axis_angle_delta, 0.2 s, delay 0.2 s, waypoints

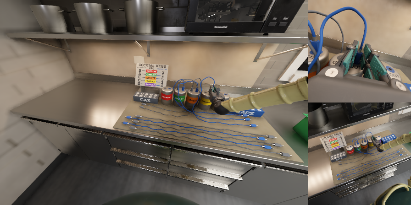R 907 -358 196, 100 -7 0, -7 -100 -2, 18. Base. Camera 137 10 603, 80 11 -60, 13 -99 0

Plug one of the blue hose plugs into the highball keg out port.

position: 0.0 -0.1 0.2; rotation: 0.59 0.03 0.81 0.2; gripper: 2.9
base: 0.0 0.0 0.0
